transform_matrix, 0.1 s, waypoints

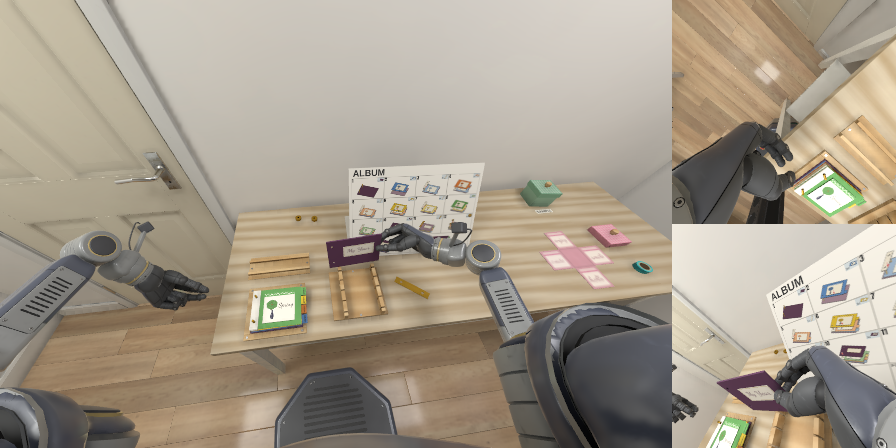R 433 -172 166, -3 93 -35, 100 -1 -10, 0, tips 15 41 124, 24 54 125, 6 55 125, -10 40 59, -21 40 53. L 393 314 99, -16 -86 -48, -2 -49 87, 12, tips 15 -33 124, 23 -61 125, 6 -60 125, -10 -40 66, -21 -39 60. Base. Camera 108 -9 676, 63 -8 -77, -13 -99 0
right matrix: 0.094 0.995 -0.029 0.433 0.355 -0.006 0.935 -0.172 0.930 -0.099 -0.354 0.166; gripper: 0.000; thumb: 0.015 0.041 0.124; index: 0.024 0.054 0.125; middle: 0.006 0.055 0.125; ring: -0.010 0.040 0.059; little: -0.021 0.040 0.053
left matrix: 0.987 -0.018 -0.158 0.393 -0.146 -0.486 -0.862 0.314 -0.061 0.874 -0.482 0.099; gripper: 0.012; thumb: 0.015 -0.033 0.124; index: 0.023 -0.061 0.125; middle: 0.006 -0.060 0.125; ring: -0.010 -0.040 0.066; little: -0.021 -0.039 0.060
base: 0.000 0.000 0.000

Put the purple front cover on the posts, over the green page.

right matrix: 0.294 0.951 -0.093 0.424 0.352 -0.017 0.936 -0.137 0.889 -0.308 -0.339 0.171; gripper: 0.001; thumb: 0.017 0.055 0.118; index: 0.023 0.048 0.123; middle: 0.006 0.048 0.122; ring: -0.010 0.041 0.057; little: -0.021 0.041 0.052
left matrix: 0.987 -0.010 -0.161 0.394 -0.146 -0.488 -0.861 0.314 -0.070 0.873 -0.483 0.099; thumb: 0.014 -0.034 0.124; index: 0.023 -0.060 0.125; middle: 0.006 -0.060 0.126; little: -0.021 -0.039 0.059
base: 0.000 0.000 0.001
